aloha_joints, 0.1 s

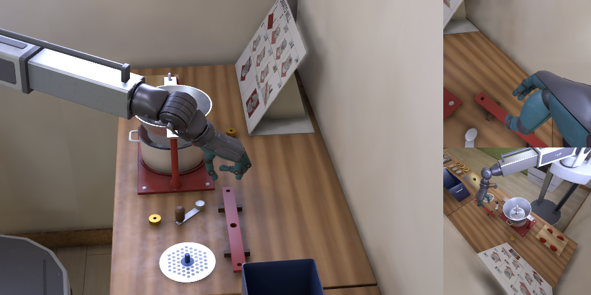R joints 34 84 236 23 -54 -40, 751 -390 124, 0 1 -100, 100 -5 0, 41, tips 15 18 122, 23 75 123, 6 74 123, -9 32 79, -18 33 70. Torso joints 693. Base. Camera 461 -1678 1142, 17 80 -58, 98 -21 0
[0.596, 1.474, 0.236, 0.401, -0.944, -0.692, 0.44, 0.015, 0.018, 0.122, 0.023, 0.075, 0.123, 0.006, 0.074, 0.123, -0.009, 0.032, 0.079, -0.018, 0.033, 0.070, 0.693, 0.000, 0.000, 0.000]

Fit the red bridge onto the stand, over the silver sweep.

[0.630, 1.432, 0.260, 0.400, -0.900, -0.696, 0.42, 0.015, 0.020, 0.122, 0.023, 0.075, 0.123, 0.006, 0.075, 0.123, -0.009, 0.032, 0.078, -0.018, 0.032, 0.070, 0.693, 0.000, 0.000, 0.000]
